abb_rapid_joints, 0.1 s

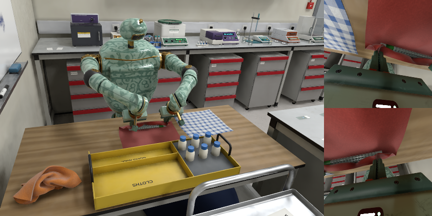R joints 112 7 -108 50 -101 135 -8, 550 -84 844, -59 0 -81, 0 -100 0, 2. L joints 110 10 -104 52 -108 138 -9, 553 101 842, -59 -1 -81, 1 -100 0, 2. Torso joints 167. Base. Camera 1590 -311 1462, -84 31 -44, 32 94 5
T_ROB_R: MoveAbsJ [111.8,6.7,-108.3,50.1,-101.5,135.3,-8.0], vmax, fine, tool0;
T_ROB_R: g_MoveTo 2.0;
T_ROB_L: MoveAbsJ [110.2,9.8,-104.2,51.6,-107.7,138.1,-9.3], vmax, fine, tool0;
T_ROB_L: g_MoveTo 2.1;
Set_torso [166.5];
Set_base [0.0,0.0,0.0];

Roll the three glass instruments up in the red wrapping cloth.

T_ROB_R: MoveAbsJ [111.4,4.4,-109.6,45.0,-102.3,135.0,-10.7], vmax, fine, tool0;
T_ROB_R: g_MoveTo 2.9;
T_ROB_L: MoveAbsJ [110.0,7.6,-105.4,46.6,-108.3,137.5,-12.1], vmax, fine, tool0;
T_ROB_L: g_MoveTo 3.0;
